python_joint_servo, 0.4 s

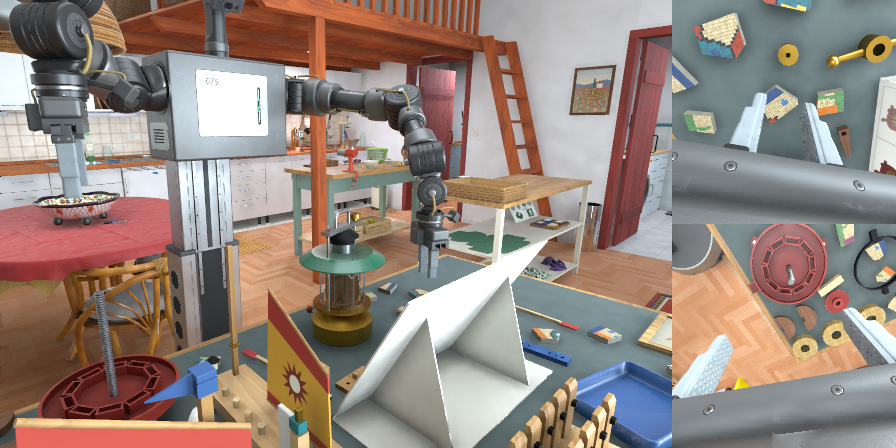R joints 134 54 -138 102 -75 22 -123, 481 -448 400, 0 0 -100, 96 -29 0, 110. L joints 87 18 -126 65 -55 11 26, 611 274 115, 1 0 -100, 91 -42 0, 35. Torso joints 901. Base. Camera 1194 -588 490, -71 66 -24, 68 73 0
right.servo_j([2.341, 0.947, -2.410, 1.777, -1.303, 0.384, -2.152])
right.gripper.move(0.110)
left.servo_j([1.514, 0.323, -2.195, 1.137, -0.966, 0.189, 0.456])
left.gripper.move(0.035)
torso.move(0.901)
base.move(0.000, 0.000, 0.000)

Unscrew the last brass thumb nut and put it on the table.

right.servo_j([2.343, 0.947, -2.410, 1.777, -1.304, 0.385, -2.153])
left.servo_j([1.728, 0.302, -2.193, 1.427, -1.035, 0.224, -0.206])
torso.move(0.900)
